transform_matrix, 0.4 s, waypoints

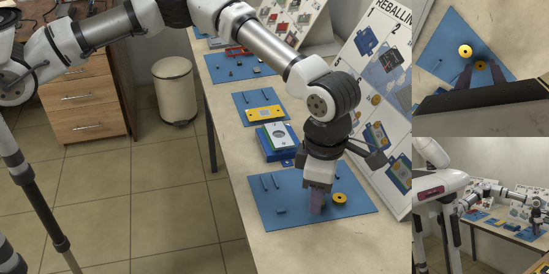R 748 -312 25, -1 0 -100, -62 -79 1, 40. Base. Camera 459 -745 574, 16 77 -61, 96 -27 -9
matrix: 0.787 -0.616 -0.010 0.748 -0.616 -0.787 0.000 -0.312 -0.008 0.006 -1.000 0.025; gripper: 0.040
base: 0.000 0.000 0.000

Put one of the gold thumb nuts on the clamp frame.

matrix: 0.787 -0.616 -0.009 0.748 -0.616 -0.787 0.000 -0.312 -0.007 0.006 -1.000 0.023; gripper: 0.014
